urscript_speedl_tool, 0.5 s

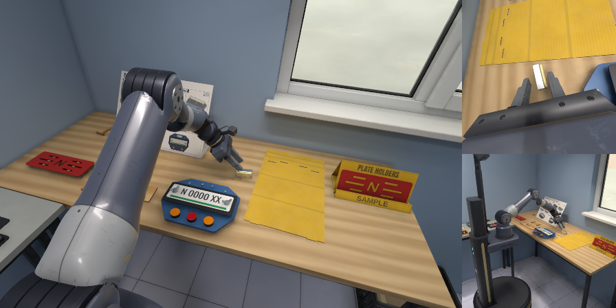R 60 562 689, 66 75 -5, -8 1 -100, 37. Base. Camera 1426, 3 60 80, 100 -5 0

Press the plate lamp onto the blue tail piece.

speedl(in_tool([-0.013, -0.001, 0.070, 0.02, 0.00, 0.00]), a=5)
rq_move(163)
set_base([0.000, 0.000, 0.000])
